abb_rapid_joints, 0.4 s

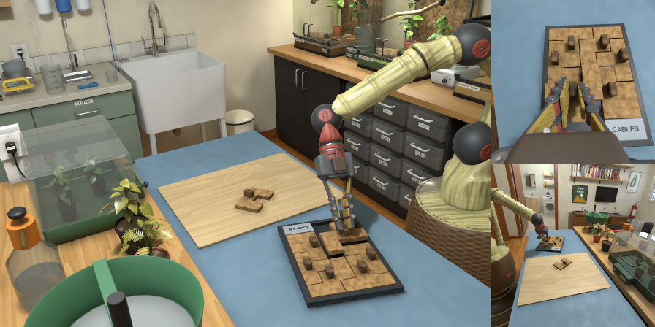R joints -13 -35 85 68 40 67 -110, 439 267 855, -13 58 -80, 97 24 2, 15. Torso joints 16. Base. Camera 560 1257 1524, 11 -89 -44, -99 -9 -6
MoveAbsJ [-13.3,-34.8,85.2,68.3,40.5,66.7,-109.6], vmax, fine, tool0;
g_MoveTo 14.8;
Set_torso [16.4];
Set_base [0.0,0.0,0.0];

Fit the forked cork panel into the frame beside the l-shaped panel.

MoveAbsJ [-13.2,-33.0,84.1,68.2,40.7,67.1,-110.1], vmax, fine, tool0;
g_MoveTo 7.1;
Set_base [0.0,0.1,0.0];
